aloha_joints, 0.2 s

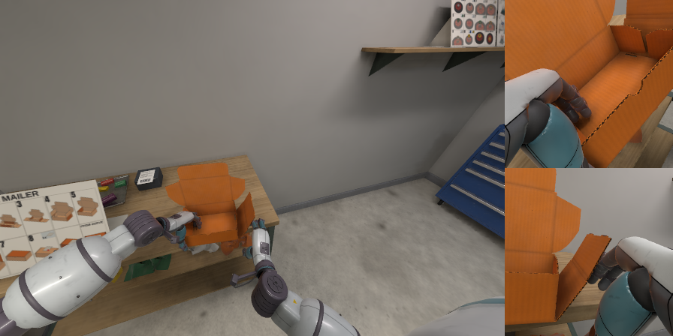R joints 1 24 -33 126 -49 -57 92, 531 -113 873, 66 17 -73, 70 -49 52, 90, tips 21 3 153, 30 113 155, 6 113 154. L joints 50 50 -59 112 42 -53 31, 611 124 862, -3 -10 -100, -87 48 -2, 85, tips 22 -5 153, 30 -109 155, 5 -113 153. Torso joints 541. Base. Head -15 37. Camera 145 -22 1534, 77 -21 -60, -26 -97 0
[0.867, 0.866, -1.026, 1.962, 0.741, -0.932, 0.534, 0.72, 0.022, -0.005, 0.153, 0.030, -0.109, 0.155, 0.005, -0.113, 0.153, 0.010, 0.427, -0.568, 2.194, -0.857, -0.987, 1.610, 0.75, 0.021, 0.003, 0.153, 0.030, 0.113, 0.155, 0.006, 0.113, 0.154, 0.541, 0.000, 0.000, 0.000, -0.263, 0.645]

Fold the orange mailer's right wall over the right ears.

[0.877, 0.858, -1.038, 1.936, 0.785, -0.945, 0.511, 0.71, 0.021, -0.005, 0.153, 0.030, -0.109, 0.155, 0.006, -0.113, 0.155, 0.123, 0.422, -0.574, 2.263, -0.558, -1.190, 1.368, 0.76, 0.022, 0.002, 0.153, 0.030, 0.113, 0.155, 0.006, 0.113, 0.154, 0.541, 0.000, 0.000, 0.000, -0.263, 0.645]
